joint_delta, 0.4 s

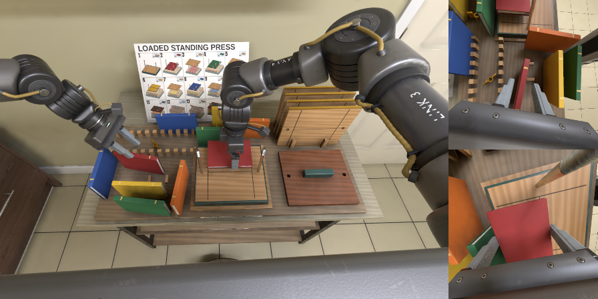R joints 89 2 -121 83 -59 2 83, 516 -57 98, 0 0 -100, -100 3 0, 105. L joints 95 44 -124 95 -42 23 40, 507 259 159, -12 -45 -88, -97 25 0, 38. Torso joints 860. Base. Camera 120 -4 722, 55 -3 -84, -6 -100 0

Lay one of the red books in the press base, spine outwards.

R468490486457517489474505 L456489499473522485482500
